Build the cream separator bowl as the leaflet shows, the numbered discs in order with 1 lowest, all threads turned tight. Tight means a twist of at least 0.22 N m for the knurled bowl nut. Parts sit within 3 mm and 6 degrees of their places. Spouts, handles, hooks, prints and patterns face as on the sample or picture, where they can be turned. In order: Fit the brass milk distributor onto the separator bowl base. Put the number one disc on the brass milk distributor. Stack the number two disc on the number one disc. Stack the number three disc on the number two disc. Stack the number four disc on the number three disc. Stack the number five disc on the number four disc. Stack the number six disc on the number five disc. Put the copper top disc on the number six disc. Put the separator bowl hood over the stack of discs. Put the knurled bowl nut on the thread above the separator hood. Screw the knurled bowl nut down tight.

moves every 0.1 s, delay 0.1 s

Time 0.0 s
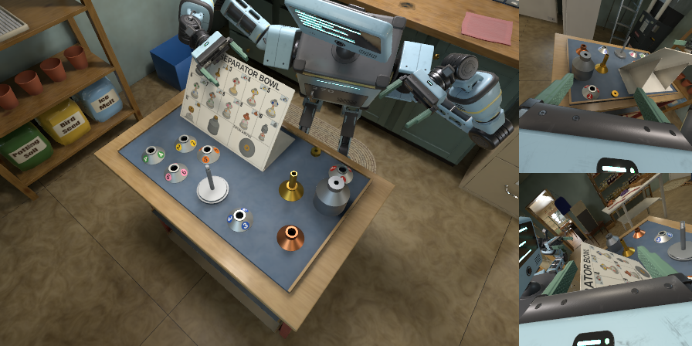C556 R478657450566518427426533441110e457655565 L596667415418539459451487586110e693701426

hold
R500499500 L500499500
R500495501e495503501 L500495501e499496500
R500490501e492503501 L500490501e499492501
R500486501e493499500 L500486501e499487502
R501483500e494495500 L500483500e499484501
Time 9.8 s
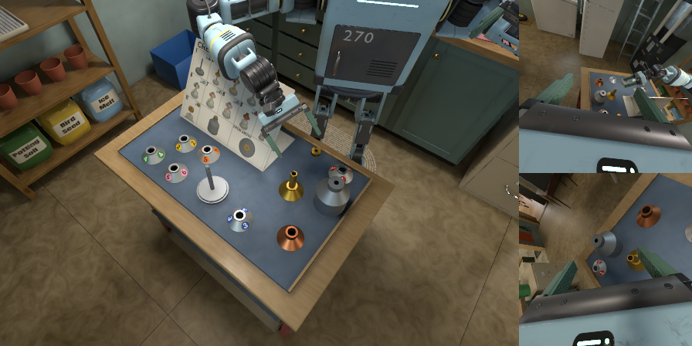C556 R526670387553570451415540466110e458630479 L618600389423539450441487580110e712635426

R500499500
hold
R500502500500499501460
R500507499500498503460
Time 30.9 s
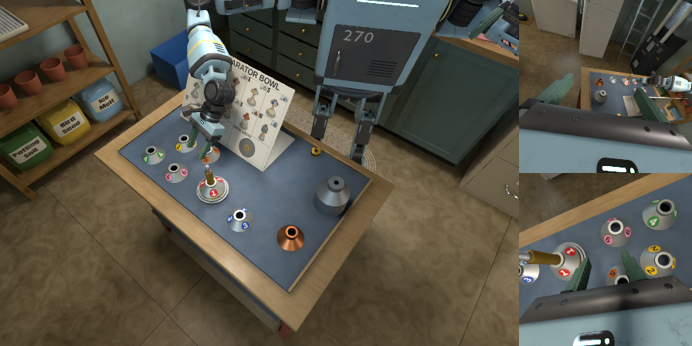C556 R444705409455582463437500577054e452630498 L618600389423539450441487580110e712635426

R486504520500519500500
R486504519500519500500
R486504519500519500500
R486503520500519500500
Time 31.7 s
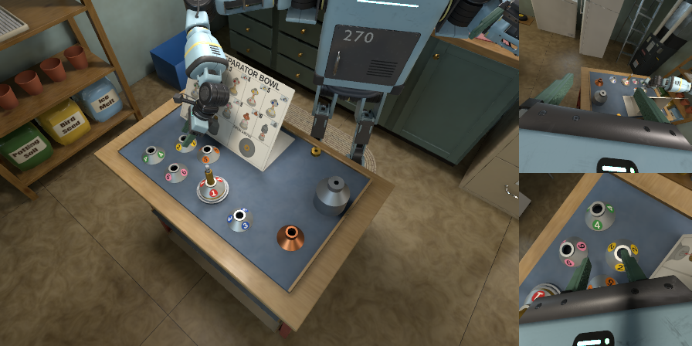C556 R432708426443582493488501599054e452631499 L618600389423539450441487580110e712635426

R490503517501517500500
R493503513501512500500
R495502509500508500500
hold
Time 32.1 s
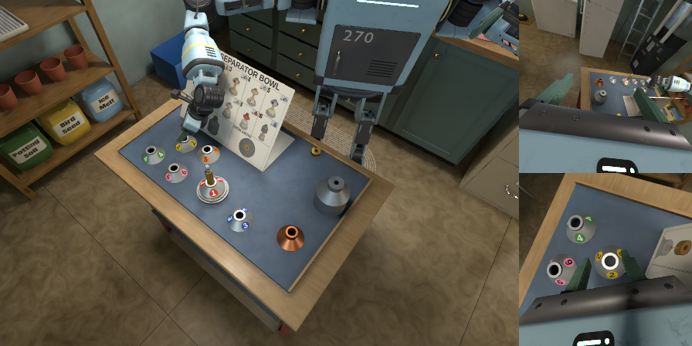C556 R429709433443582506510500599054e452631499 L618600389423539450441487580110e712635426

R499500501
hold
hold
R500508500
R500516500
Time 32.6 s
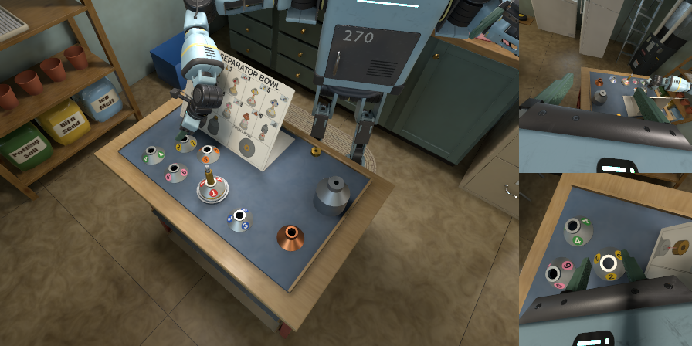C556 R428710434443582507512501599054e452631499 L618600389423539450441487580110e712635426

R500518500
R500515500
R501509500
R501503500
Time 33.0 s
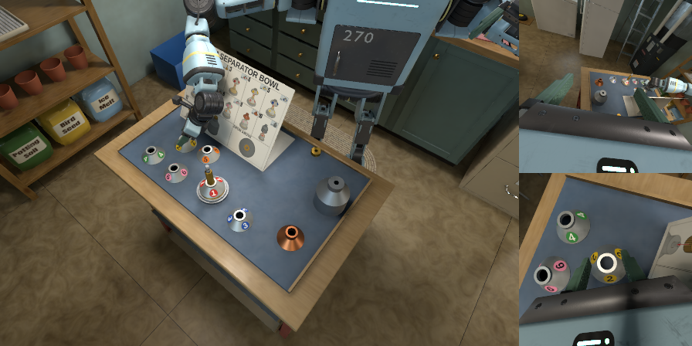C556 R428717434443582507512500599054e452633497 L618600389423539450441487580110e712635426

hold
R500501500500500500460
R500501500500500500460
R500500500500500500460
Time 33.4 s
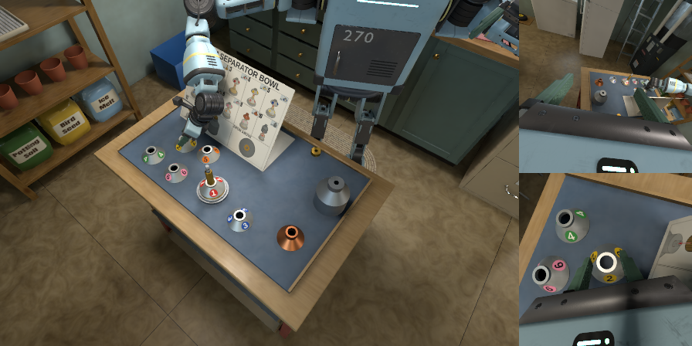C556 R428717434443582507512500599042e452634496 L618600389423539450441487580110e712635426

R500499500500500500463
R500498500
R500491499
R501481497500499500500
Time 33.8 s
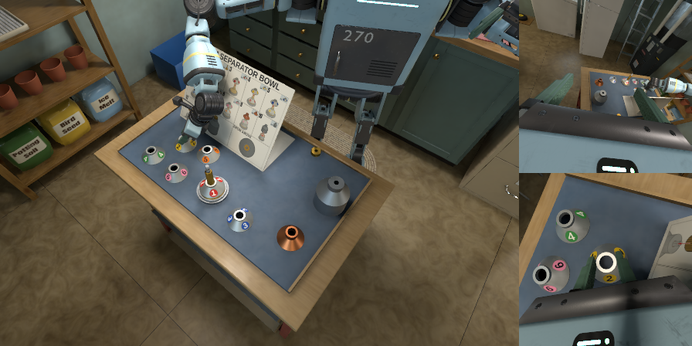C556 R428716434443582507512500599036e452634497 L618600389423539450441487580110e712635426

R506472490500494500500
R511466482500489500500
R514464474500486500500e500488497
R516465469500483500500
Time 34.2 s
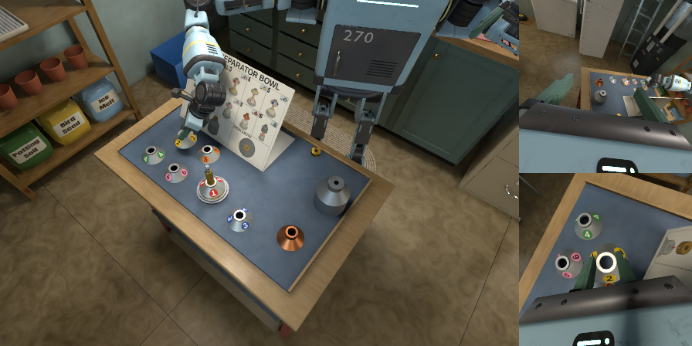C556 R431704428443582500501501600036e452631499 L618600389423539450441487580110e712635426

R518465467500482500500
R518465468500482500500
R519466468500482500500
R519466468500482500500
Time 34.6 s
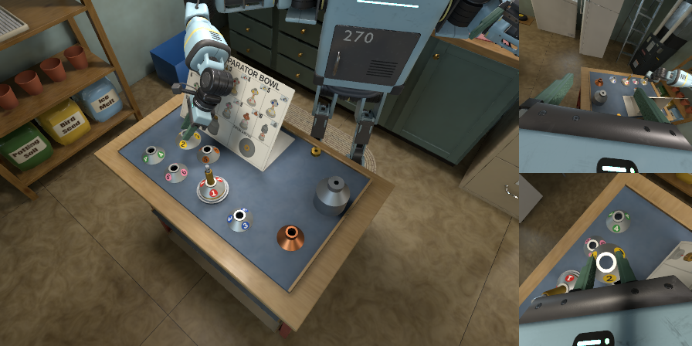C556 R439688414445582485474500596036e452626496 L618600389423539450441487580110e712635426

R519468467500481500500
R519472467500481500500
R519481467500482500500e505490485
R520491467500482500500e506492483
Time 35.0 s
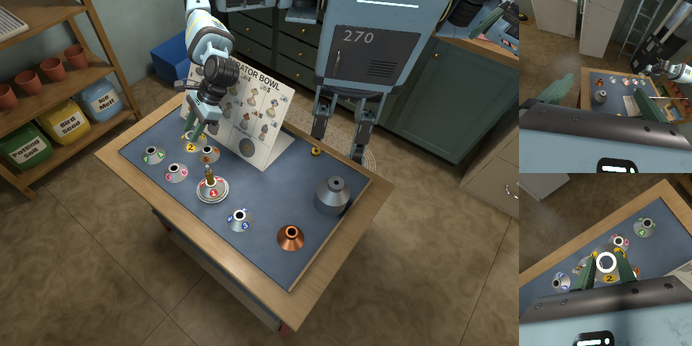C556 R448675399451582470447500585036e454622491 L618600389423539450441487580110e712635426

R520501467499483500500e506497482
R519509470499484500500
R514512478500488500500
R509509485500492500500
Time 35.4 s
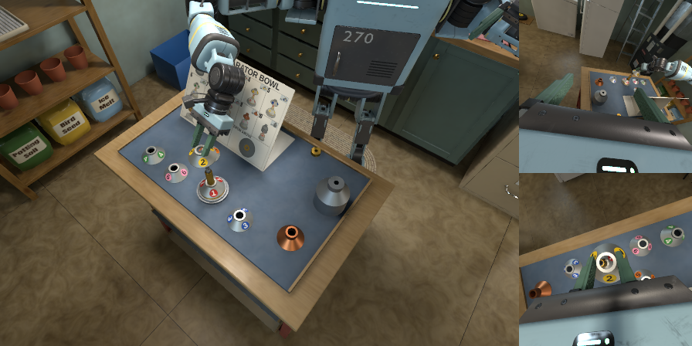C556 R456676386460582459428500570036e456621483 L618600388423539450441487580110e712636426

R505505493
R501502498
hold
hold
R502509499
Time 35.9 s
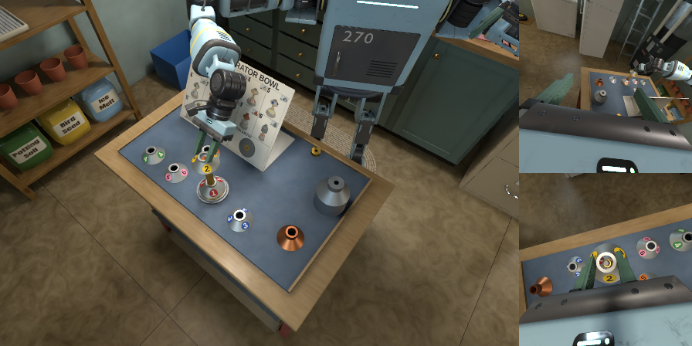C556 R458678383462582457425500566036e458622480 L618600389423539450441487580110e712635426

R503520497
R502528497
R501531498
R500526500
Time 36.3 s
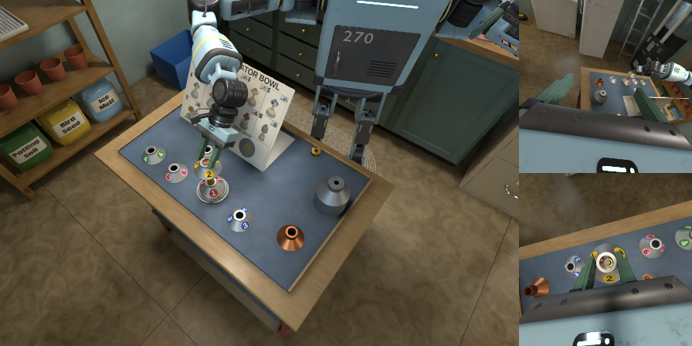C556 R459686382462582457425500566036e458624478 L618600389423539450441487580110e712636426

R500520501499499500500
R500520501
R500524500e503506495
R500527499
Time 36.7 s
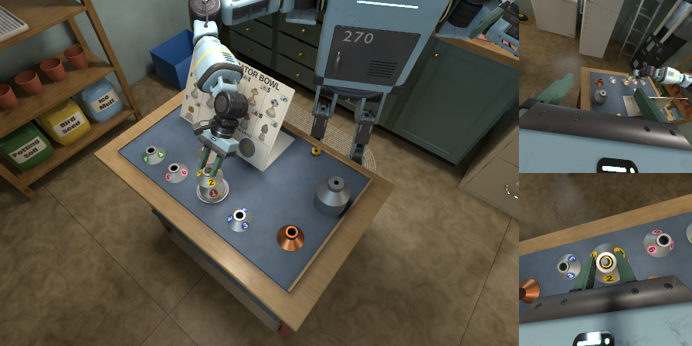C556 R458696382462582456425500566036e459629477 L618600389423539450441487580110e712635426

R500527500
R500522501
R501513500
R500505500
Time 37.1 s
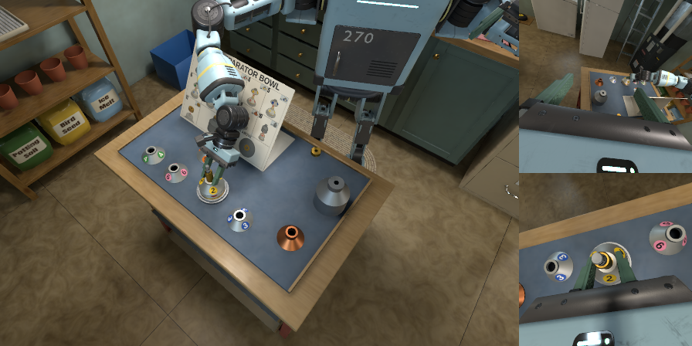C556 R458708382462582456425500566036e460633474 L618600388423539450441487580110e712635426

R500502501
hold
hold
R500502501501500499519
hold
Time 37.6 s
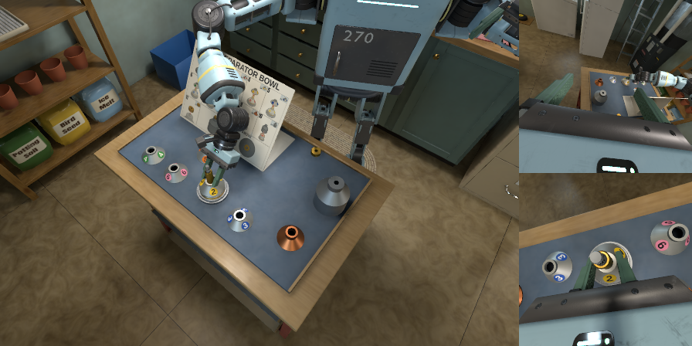C556 R458709382462581456424500566036e460633474 L618600389423539450441487580110e712635426

hold
hold
R502494502
R505487506
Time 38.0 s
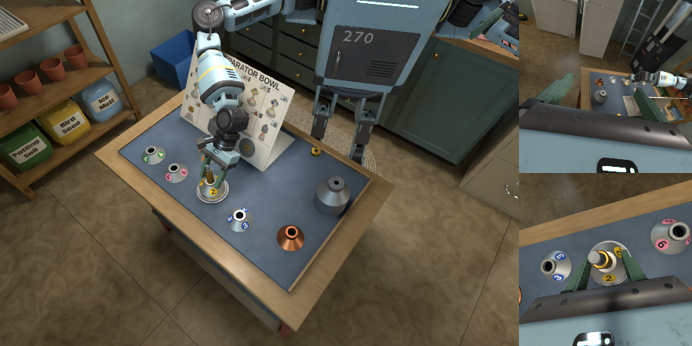C556 R458709382463582457424500566055e460633474 L618600389423539450441487580110e712635426

R513480507500499500500
R524477506500496500500
R534481498500492500500e501490497
R543491485500488500500e509494483
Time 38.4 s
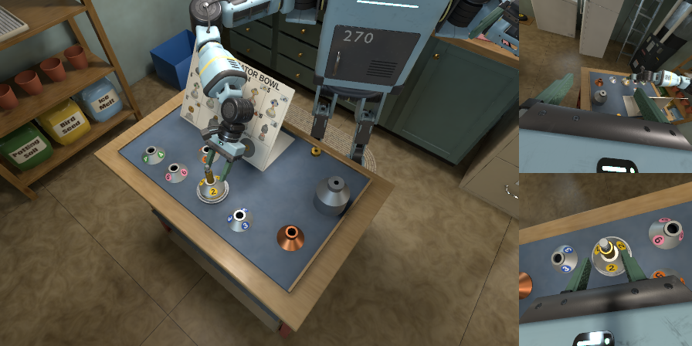C556 R464701385464582455423501563055e459630477 L618600389423539450441487580110e712635426

R542503471500484500500e515501474
R532511460500482500500e519506470
R519518456500483500500e521509469
R507519455500485500500
